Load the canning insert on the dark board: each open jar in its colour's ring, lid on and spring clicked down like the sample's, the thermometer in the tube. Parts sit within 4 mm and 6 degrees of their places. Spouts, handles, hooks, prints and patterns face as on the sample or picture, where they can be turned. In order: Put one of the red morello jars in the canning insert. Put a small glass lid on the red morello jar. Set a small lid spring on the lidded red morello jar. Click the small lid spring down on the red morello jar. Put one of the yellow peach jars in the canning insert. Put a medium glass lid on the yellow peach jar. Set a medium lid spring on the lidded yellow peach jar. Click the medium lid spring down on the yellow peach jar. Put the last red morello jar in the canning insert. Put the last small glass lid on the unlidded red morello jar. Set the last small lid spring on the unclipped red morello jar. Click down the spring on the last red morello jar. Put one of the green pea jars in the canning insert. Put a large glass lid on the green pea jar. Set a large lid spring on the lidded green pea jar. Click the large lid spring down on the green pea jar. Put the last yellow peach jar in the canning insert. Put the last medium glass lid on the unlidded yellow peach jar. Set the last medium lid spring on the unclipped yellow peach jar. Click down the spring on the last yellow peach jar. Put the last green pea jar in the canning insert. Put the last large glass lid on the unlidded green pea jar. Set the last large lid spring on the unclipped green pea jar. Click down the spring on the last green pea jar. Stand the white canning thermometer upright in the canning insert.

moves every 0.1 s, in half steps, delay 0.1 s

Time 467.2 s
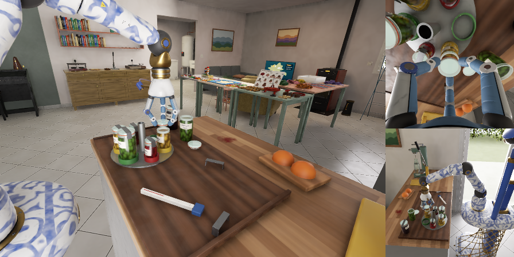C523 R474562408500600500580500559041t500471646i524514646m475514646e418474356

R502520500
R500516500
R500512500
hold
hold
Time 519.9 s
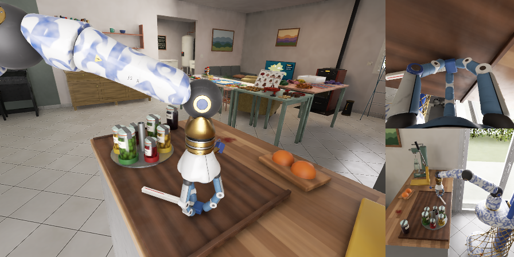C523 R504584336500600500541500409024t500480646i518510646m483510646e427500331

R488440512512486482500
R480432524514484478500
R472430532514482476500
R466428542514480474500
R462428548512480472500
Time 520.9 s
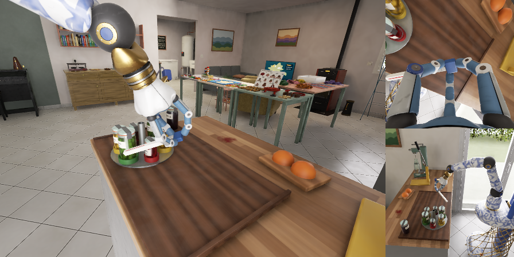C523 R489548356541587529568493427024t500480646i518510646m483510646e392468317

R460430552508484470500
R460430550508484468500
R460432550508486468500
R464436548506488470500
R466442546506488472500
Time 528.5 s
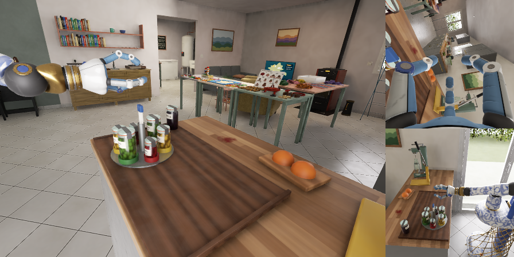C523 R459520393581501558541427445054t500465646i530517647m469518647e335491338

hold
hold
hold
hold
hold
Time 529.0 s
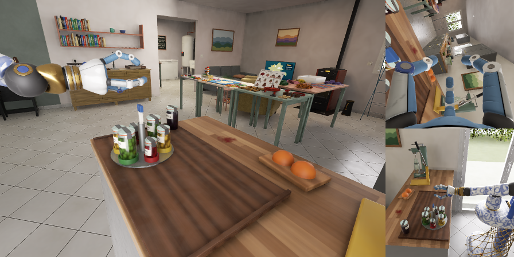C523 R459520393581501558541427444054t500465646i530517647m469518647e334491338

hold
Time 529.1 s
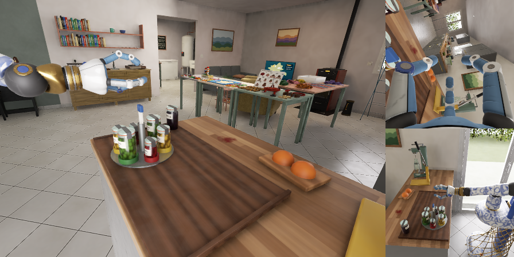C523 R459520393581501558541427444054t500465646i530517647m469518647e334491338

hold
hold
hold
R500500498
done
